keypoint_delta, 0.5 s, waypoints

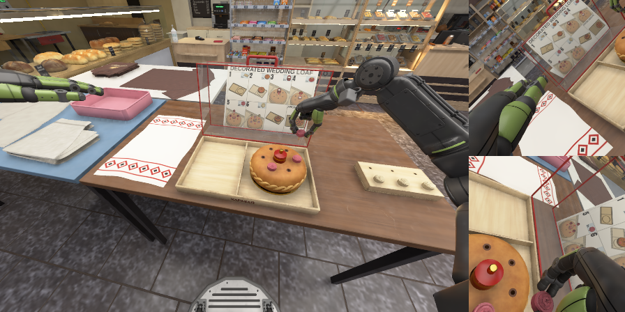R 224 306 429, 1 100 0, -75 1 67, 24, tips 15 27 124, 24 66 124, 7 67 125, -9 41 60, -21 40 54. L -339 175 256, 9 98 16, -48 18 -86, 29, tips 55 -104 74, 27 -144 96, 4 -153 102, -18 -145 97, -40 -125 83. Base. Camera 478, 0 70 71, 100 0 0

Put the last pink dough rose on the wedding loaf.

R422520511491500514509500490t499502499i500499500m500498500r500499501l500500500 L500500499502499505498501497t500500501i500500500m500500500r500500500l500500500 B500500500
